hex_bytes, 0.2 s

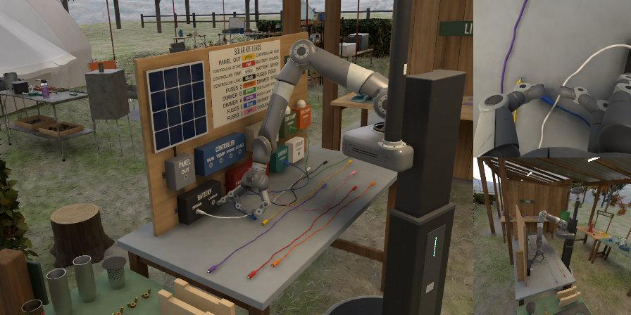R 15 808 1616, -27 91 -33, -89 -10 44, 23, tips 0 -24 158, 30 122 159, 0 22 160, -30 125 157. Base. Camera 851, -1 33 94, 100 4 0

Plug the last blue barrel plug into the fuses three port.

78F8307C68B084269FD9D800800800800800800800800800800800800800800800
